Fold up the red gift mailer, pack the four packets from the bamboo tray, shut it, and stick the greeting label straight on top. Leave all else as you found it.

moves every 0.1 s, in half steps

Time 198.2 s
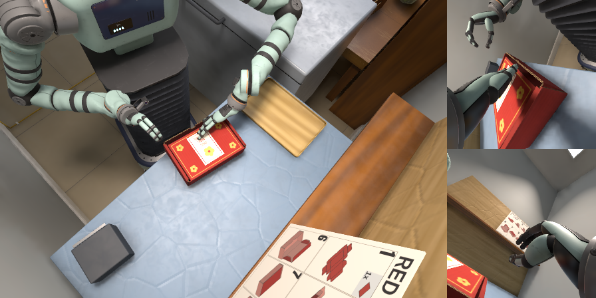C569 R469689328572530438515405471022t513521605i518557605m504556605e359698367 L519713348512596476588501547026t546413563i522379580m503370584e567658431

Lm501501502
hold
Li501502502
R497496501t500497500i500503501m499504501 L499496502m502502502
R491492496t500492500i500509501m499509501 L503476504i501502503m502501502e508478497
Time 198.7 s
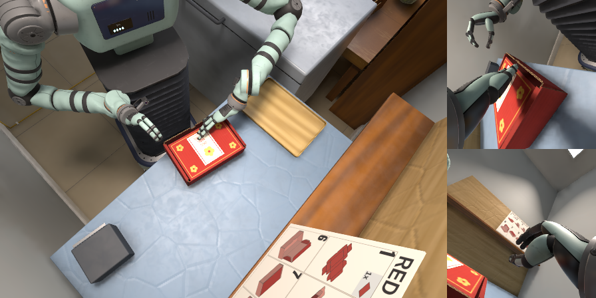C569 R469689328572530438515405471023t513521605i518558605m504557605e359698367 L519713348511596476588501547025t546413563i522379580m503370585e568658431

R483490490t500486499i500514500m500514500 L508452506
R477486487t500483500i500517500m500517500 L516442512i500500501
R476484486t500482500i500517500m500518500 L524442520i500499499m499500500
R474484485t500482499i500515500m500518500 L539446530m499499499
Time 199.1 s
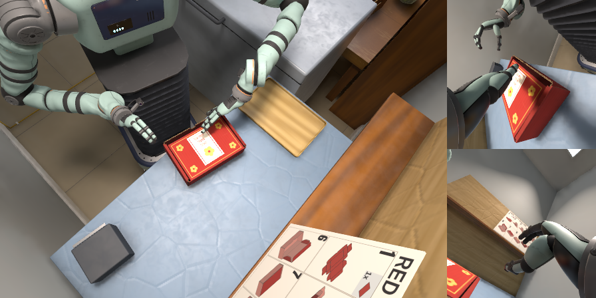C569 R464686325572530438515405471060t513504605i518576606m503575606e355695366 L522702351513596476588500547025t546413563i523380582m505371586e571649434

R474484485t500486498i500510499m500514499 L554450539
R476484486i500508498 L560452542i500500499
R478486485m500504500 L560454542m500501500
R481488489 L553460538i499500500
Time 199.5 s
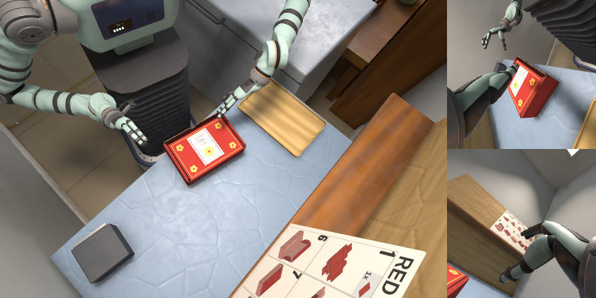C569 R459683321572530438515405471080t513490603i518587605m503589605e350692365 L535692359513596476588500547024t546413563i522381584m504371586e572637447

R485490490t500499500 L543466530i500501500
R491494496 L524480516
L506492505
Li500496495
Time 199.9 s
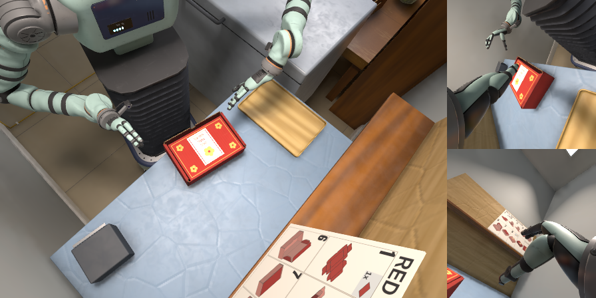C569 R457682320572530438515405471080t513489603i518588605m503590606e349691364 L541687363513596476588500547022t546413563i522384587m504371585e571632452

hold
hold
hold
L496498503
hold
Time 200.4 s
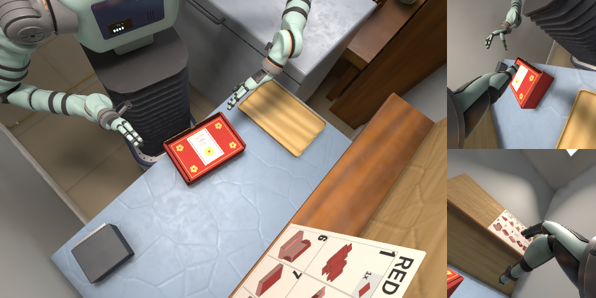C569 R457682320572530438515405471080t513489603i518588605m503590606e349691364 L541687363513596476588500547023t546413563i522382584m504371585e571631452

Li500501500
Li501498497
hold
hold
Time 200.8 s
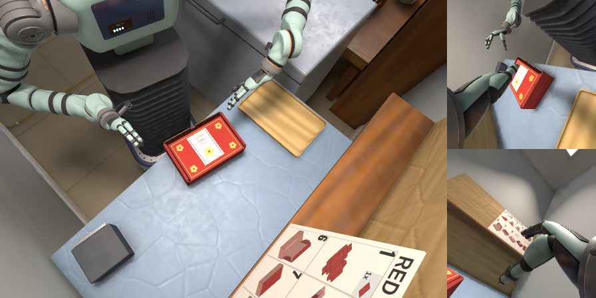C569 R457682320572530438515405471080t513489603i518588605m503590606e349691364 L541687363513596476588500547023t546413563i522383585m504371585e571631452

hold
hold
hold
hold
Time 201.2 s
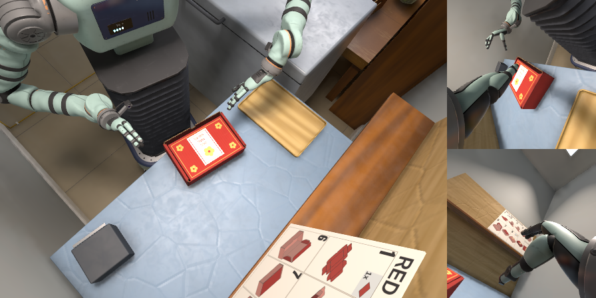C569 R457682320572530438515405471080t513489603i518588605m503590606e349691364 L541687363513596476588500547023t546413563i522382585m504371585e571631452

done
